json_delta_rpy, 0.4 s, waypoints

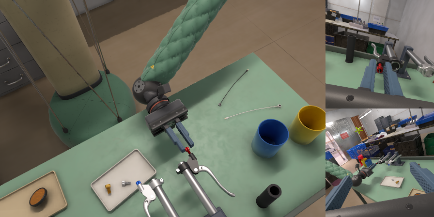R 519 -295 326, 72 69 -7, 68 -72 -18, 110. L 814 167 117, 100 0 0, 0 -100 0, 16. Camera 1054 4 777, -48 22 -85, 51 86 -6

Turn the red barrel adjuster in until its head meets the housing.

{"right": {"position": {"x": 1.9, "y": 0.8, "z": -0.6}, "rotation": {"roll": 0.0, "pitch": 0.0, "yaw": 0.1}}, "left": {"position": {"x": 1.2, "y": -6.0, "z": -12.0}, "rotation": {"roll": 0.0, "pitch": 0.0, "yaw": 0.1}}}
